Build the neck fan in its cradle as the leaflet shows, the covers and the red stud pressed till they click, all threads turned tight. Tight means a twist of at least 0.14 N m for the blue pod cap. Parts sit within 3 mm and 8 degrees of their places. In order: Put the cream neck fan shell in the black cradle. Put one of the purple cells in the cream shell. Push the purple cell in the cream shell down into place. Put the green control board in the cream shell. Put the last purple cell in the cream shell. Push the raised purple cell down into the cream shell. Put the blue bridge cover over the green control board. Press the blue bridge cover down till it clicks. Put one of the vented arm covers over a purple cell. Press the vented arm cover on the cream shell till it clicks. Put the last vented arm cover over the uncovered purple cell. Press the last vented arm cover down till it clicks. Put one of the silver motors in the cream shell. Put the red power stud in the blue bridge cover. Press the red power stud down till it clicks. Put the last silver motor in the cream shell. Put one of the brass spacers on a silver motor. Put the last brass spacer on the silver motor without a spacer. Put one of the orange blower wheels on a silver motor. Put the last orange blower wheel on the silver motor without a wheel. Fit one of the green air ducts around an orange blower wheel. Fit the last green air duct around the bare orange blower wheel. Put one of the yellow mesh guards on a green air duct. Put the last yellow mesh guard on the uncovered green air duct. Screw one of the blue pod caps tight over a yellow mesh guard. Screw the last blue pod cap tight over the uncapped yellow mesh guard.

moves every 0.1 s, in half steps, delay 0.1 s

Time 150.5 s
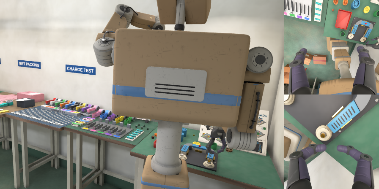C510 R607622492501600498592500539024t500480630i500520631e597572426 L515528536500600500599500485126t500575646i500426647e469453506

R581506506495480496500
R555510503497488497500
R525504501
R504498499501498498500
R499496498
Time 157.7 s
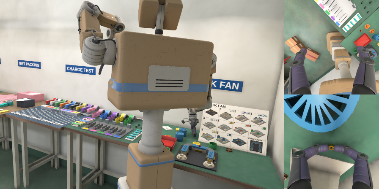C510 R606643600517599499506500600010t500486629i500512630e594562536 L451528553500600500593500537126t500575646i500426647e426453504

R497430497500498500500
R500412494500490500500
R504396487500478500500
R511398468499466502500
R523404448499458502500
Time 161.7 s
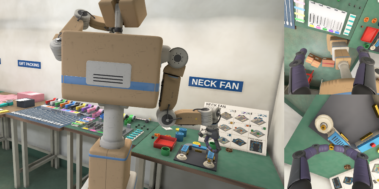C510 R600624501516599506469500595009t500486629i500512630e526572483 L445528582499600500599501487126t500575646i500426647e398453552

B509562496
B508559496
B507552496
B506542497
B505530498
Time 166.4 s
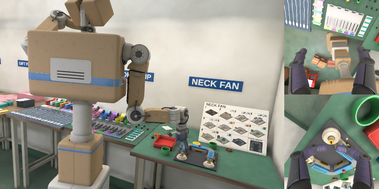C510 R564629508517598505471500596019t500482630i500517630e492572486 L409528594500600500599500486126t500575646i500426647e363453563

hold
hold
hold
Rt500497503i500503503
Rt500486512i500514512
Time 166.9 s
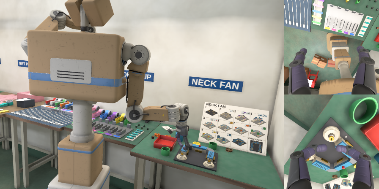C510 R564626508516599505471500596019t500482630i500517630e491572491 L409528593500600500599500486126t500575646i500426647e363453563

Rt500467518i500535518
Rt500453513i500544514
Rt500460504i500538505
Rt500475498i500526498
hold
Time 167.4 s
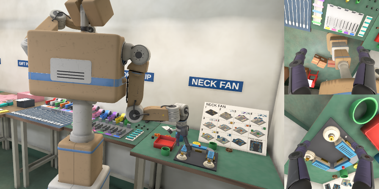C510 R564626508516599505471500596116t500432647i500564648e491572491 L409528594500600500599500486126t500575646i500426647e363453563

Ri500507499
hold
hold
R495486524500498500500t500512500i500488500
R492476552500496500500t500513500
R486480579501496498500t500512500i500489500
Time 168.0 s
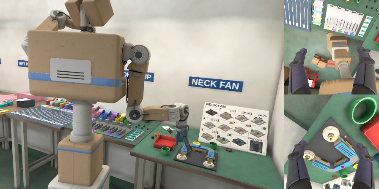C510 R563625510516599505471500596126t500428646i500572647e492572491 L409528593500600500599500486126t500575646i500426647e363453563

R484490599501494498500t500507499i500490499
R482496609502492501500t500506500i500489500
R481496611502492501500t500505500i500489500
R481496611502492499500t500506500i500488500
R481498611502492499500t500507500i500488500
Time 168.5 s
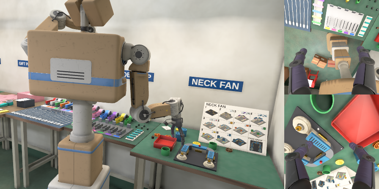C510 R560623536517598506466501594093t500443646i500553647e500572491 L409528594500600500599500486126t500575646i500426647e363453563

R480498613502494499500t500508500i500489500
R482496613502494499500t500508500i500488500
R482496613502492499500t500508500i500495500
R482502607504492501500t500508500i500495500
R483520597504492501500t500508500i500497500
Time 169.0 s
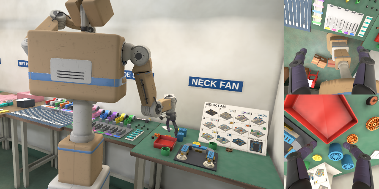C510 R556623563518598507460501592068t500454646i500538647e515567503 L409528594500600500599500486126t500575646i500426647e363453563

R485536583502494499500t500501500i500498500
R493540548502496499500t500503500i500492499
R496538520t500505500i500499500
R497522503t500504500i500496500
Rt500507499i500493499
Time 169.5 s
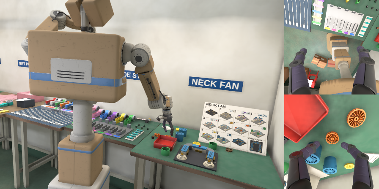C510 R554633584518598508456501590052t500462646i500531646e522560517 L409528594500600500599500486126t500575646i500426647e362453563

Rt500502500i500502500
hold
hold
Rt500499500
R498502499501510498500i500501500
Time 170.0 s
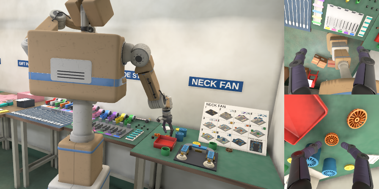C510 R553634584518598509456500590050t500467646i500533647e522560517 L409528594500600500599500486126t500575646i500426647e363453563

R498510499501528498500
R498516499500532500500
R498522499
R498518499t500505500i500495500
hold
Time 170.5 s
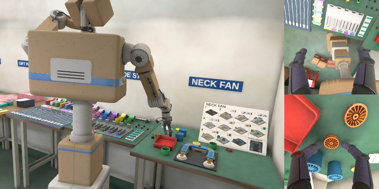C510 R554638585519598506471500596051t500466646i500533647e521558520 L409528594500600500599500486126t500575646i500426647e363453563

Rt500505500
Rt500505500i500495500
Ri500495500
Rt500501500i500499500
Rt500505499i500493499
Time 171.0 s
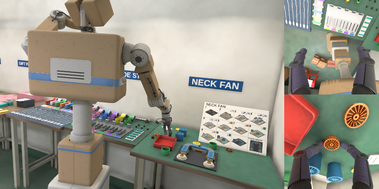C510 R554639585519598506471500596041t500472646i500530647e521558521 L409528594500600500599500486126t500575646i500426647e363453563

Rt500509498i500486497
Rt500512497i500483496
hold
Rt500512497i500485496
Ri500484496
Rt500511497
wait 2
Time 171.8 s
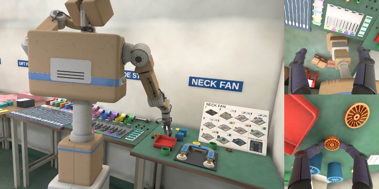C510 R554639585520598506471500596035t500475646i500526646e521558521 L409528594500600500599500486126t500575646i500426647e363453563

R497486495
R497472495
R499452496500502500500t500509498i500487497
R499438489t500506498i500492498
R502430465500504500500t500505499
R504436435500504500500t500506498i500491498
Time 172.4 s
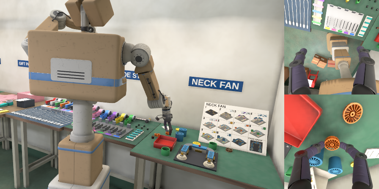C510 R554630584519598506472500596035t500475646i500527646e520560517 L409528594500600500599500486126t500575646i500426647e363453563

R510454407500506500500t500508498i500489497
R514476394498508499500t500509498i500487497
R513490389498508499500t500510497i500485496
R512496393498506499500t500511497i500484496
R513498389498506499500
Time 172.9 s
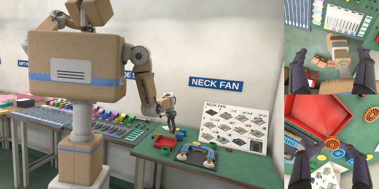C510 R557621561520598505477499597035t500475646i500527646e512569500 L409528593500600500599500486126t500575646i500426647e363453563

R512498393498506499500
R511498389498508499500
R512498391498508499500
R514498394500506500500t500509497i500486496
R514498392500506500500
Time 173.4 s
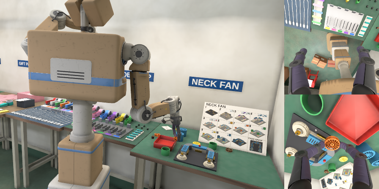C510 R560621532520598504483500599035t500475646i500527646e499572487 L409528593500600500599500486126t500575646i500426647e363453563

R511498397498506499500
R509502409499506498500
R506514441499504498500t500510497i500484496
R503524474498502499500i500484495
R501518490t500509497i500486496
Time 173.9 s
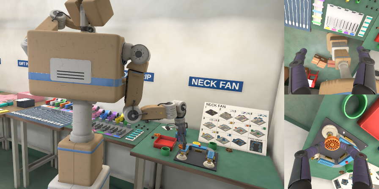C510 R563623509520598503488499599035t500475646i500527646e488572487 L408528594500600500599500486126t500575646i500426647e363453563

Rt500505499i500492498
Rt500504499i500493499
hold
hold
R498504499
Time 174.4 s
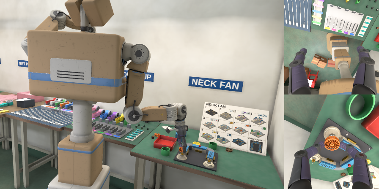C510 R563626507520598502488500599036t500475646i500527647e489572484 L409528594500600500599500486126t500575646i500426647e363453563

R501514498
R499518498
R499514498
hold
R498500499
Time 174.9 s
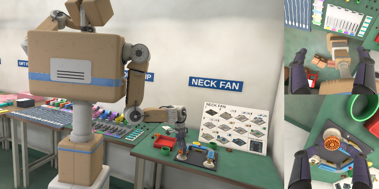C510 R563629507520598502488500599036t500475646i500527647e490572481 L409528594500600500599500486126t500575646i500426647e363453563

Rt500506499i500491498
Rt500507498i500490497
Rt500506499i500492498
Rt500502500i500497500
Rt500499500i500501500
Rt500497500i500504501
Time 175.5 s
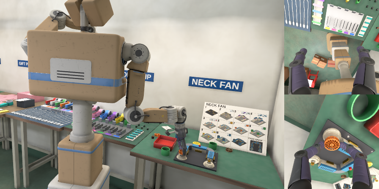C510 R563629507520598502488500599036t500474646i500527646e490572480 L409528594500600500599500486126t500575646i500426647e363453563

Rt500495500i500505500
Rt500494500i500505500
Ri500503500
Rt500498500i500501500
R496492499t500498500i500501500
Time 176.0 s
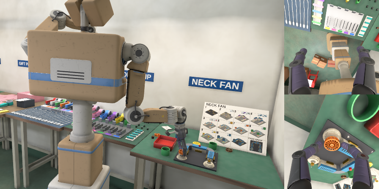C510 R563630507520598502488500599048t500468646i500532647e490572480 L409528594500600500599500486126t500575646i500426647e363453563

R498476501
R495460509499502502500
R485462537500516508500
R476474570500532515500
R470486591501550519500
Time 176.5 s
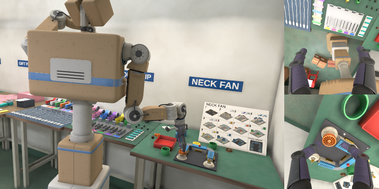C510 R562624511518598501493500600050t500466646i500533647e490572485 L408528594500600500599500486126t500575646i500426647e363453563

R468494599503566519500
R465496602505572518500
R465496600506574516500
R464496598506572510500
R463496600503572503500
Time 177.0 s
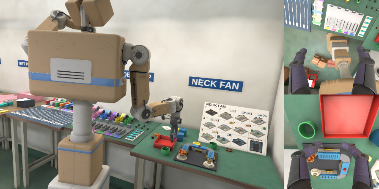C510 R554623537501600499548501587050t500466646i500533647e501571495 L409528594500600500599500486126t500575646i500426647e363453563

R463496600502572501500
R463496600502574501500
R464496598508574502500
R464496598513572504500
R461498599518572503500
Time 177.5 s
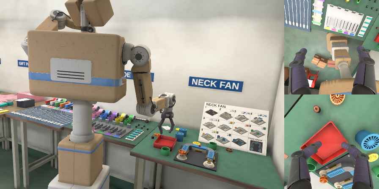C510 R545623565499600501592501538050t500466646i500533647e507568507 L409528594500600500599500486126t500575646i500426647e363453563

R463504595520572502500
R468522582521562500500
R473538567518546497500
R480544542513528498500
R489538516509510498500
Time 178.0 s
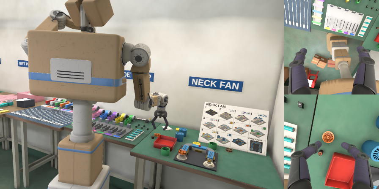C510 R537628589503599516598500481051t500466646i500533647e502564520 L409528594500600500599500486126t500575646i500426647e363453563

R496522501507502498500
hold
R499498498
hold
R499498498
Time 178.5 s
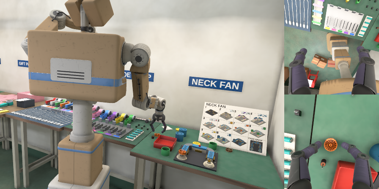C510 R535633591505598520597500476051t500466646i500533647e500563521 L409528594500600500599500486126t500575646i500426647e363452563

R494506490
R492514485
R493520490
R495522495
R497514497
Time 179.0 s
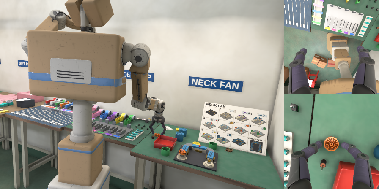C510 R534637590505598520597500476051t500466646i500533647e499564520 L408528594500600500599500486126t500575646i500426647e363453563

hold
hold
Rt500505500i500495500
hold
Rt500505500
Rt500505500i500495500
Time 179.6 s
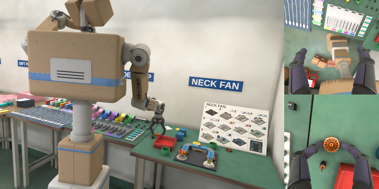C510 R534639590505598520597500476046t500469646i500532647e499564521 L408528594500600500599500486126t500575646i500426647e363453563

Ri500495500
Ri500495500
Rt500504499i500495499
Rt500509498i500489498
Rt500512496i500484495
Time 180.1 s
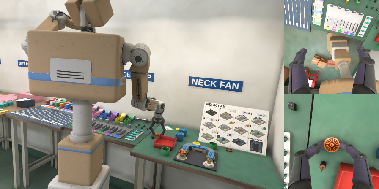C510 R534639590505598520597500476037t500474646i500527646e499564521 L408528594500600500599500486126t500575646i500426647e363453563

Ri500483495
Rt500511497i500482495
Ri500483495
hold
Rt500510497
hold
R499496498
R499484498
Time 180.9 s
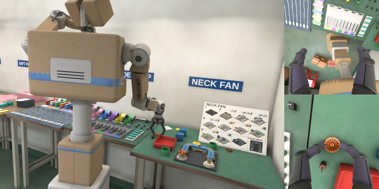C510 R534639590505598520597500476034t500476646i500527646e499564521 L408528594500600500599500486126t500575646i500426647e363453563

R499470498t500509498i500485496
R502452492498504499500t500505499i500490498
R509440482498512501500t500504499i500492498
R524436461498518501500
R541438437496524501500t500507498i500490498
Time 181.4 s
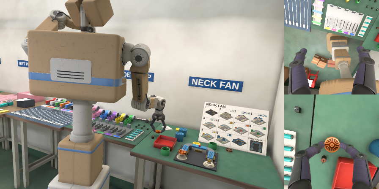C510 R535630588505598519596500473035t500475646i500527646e499565518 L408528594500600500599500486126t500575646i500426647e363453563

R550458421496526501500t500508498i500488497
R557476410496528501500t500509497i500487496
R559488409495528503500t500510497i500485496
R559494409495528503500t500511497i500483496
R560498407498528501500
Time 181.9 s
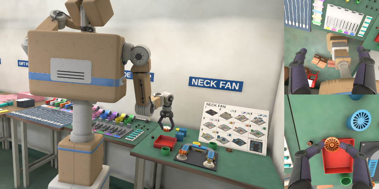C510 R548621568508599515587500451035t500475646i500526646e505569505 L409528593500600500599500486126t500575646i500426647e363453563

R558498406498526499500
R558498406498526499500t500510497i500485496
R557496408498528499500t500509497i500487496
R557496408498528499500t500507498i500491497
R557498408499526498500
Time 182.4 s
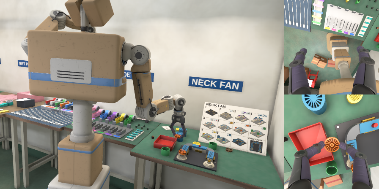C510 R564621543510599512572501431034t500475646i500526647e507570496 L409528594500600500599500486126t500575646i500426647e363453563

R557498410501526498500t500506499i500491498
R557496408501528498500t500507498i500488497
R557496410499528496500t500510497i500485496
R557498408499526496500t500511497i500484496
R557498408501526496500
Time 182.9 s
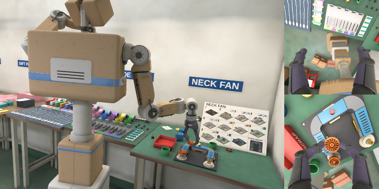C510 R580621519514599509553501415035t500475646i500526646e510570494 L409528594500600500599500486126t500575646i500426647e363453563

R556496412501526496500t500510497i500485496
R553500415499526496500t500509497i500486496
R549504422499524496500t500508498i500487497
R534514445499516496500i500488497
R517522469
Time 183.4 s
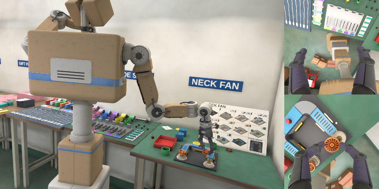C510 R595622496519598507532501405035t500475646i500526646e519567495 L409528594500600500599500486126t500575646i500426647e363453563

R503516490e501500502
Rt500506498i500491497e497502497
Rt500504499i500494499
Rt500503499i500495499
Rt500504499i500493498
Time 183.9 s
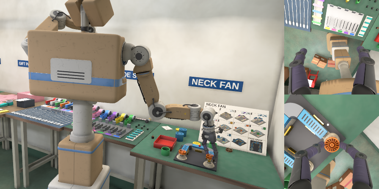C510 R597625492520598506529500404036t500475646i500527646e520567495 L408528594500600500599500486126t500575646i500426647e363453563

R499500498t500505499i500492498
R499504496
R497508497
R496510499
R498512499500502500500
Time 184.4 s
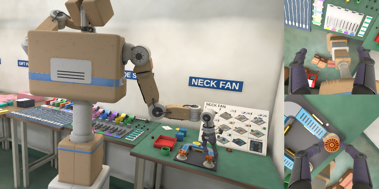C510 R597627492520598506529500404036t500474646i500527646e520567496 L409528594500600500599500486126t500575646i500426647e363453563

R499510498
R499504498
hold
hold
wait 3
Rt500507498i500491498
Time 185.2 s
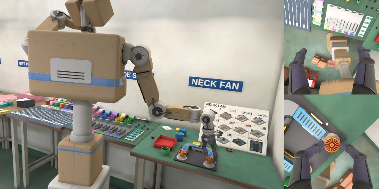C510 R597629492520598506528500404035t500475646i500527646e520567497 L409528594500600500599500486126t500575646i500426647e363453563

Rt500504499i500494499
Rt500501500i500499500
Rt500498500i500502500
Rt500496500i500504500
Rt500493500i500505500
hold
Rt500497500i500502500
hold
R496492499t500494500i500507500
R496476499
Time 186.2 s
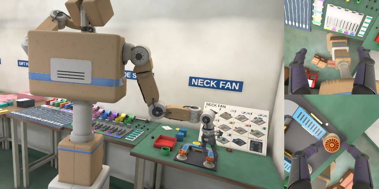C510 R597630492520598506528500404048t500467646i500532646e520567497 L409528594500600500599500486126t500575646i500426647e363453563

R489462503499494502500
R462464516497476510500
R434474529494458515500t500499500i500501500
R417486537491444516500
R409494543491436516500
